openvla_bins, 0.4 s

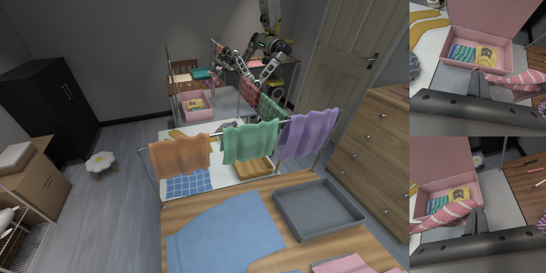R 58 -603 1562, -65 67 37, -20 -62 76, 2. L 110 -498 1411, -62 68 38, -21 -61 76, 1. Base. Camera 1583, -6 -77 -64

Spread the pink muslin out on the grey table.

117 147 143 127 123 134 0 129 136 133 128 128 128 0 128 128 128
